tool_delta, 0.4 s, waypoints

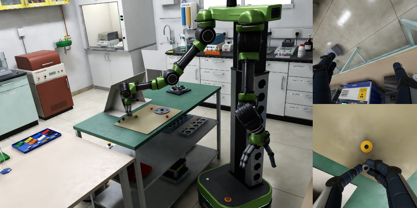R -281 806 1861, 0 100 0, -3 0 -100, 6, tips 0 -12 145, 12 11 147, -12 11 146. L 384 722 983, -12 93 -35, 97 19 16, 126, tips 0 75 145, 12 -74 147, -12 -74 147. Base. Camera 848, -4 37 93, 100 9 0

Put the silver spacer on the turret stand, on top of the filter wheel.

R569407479500500494494t500507497i500493497m500494498 L500501499 B500500500
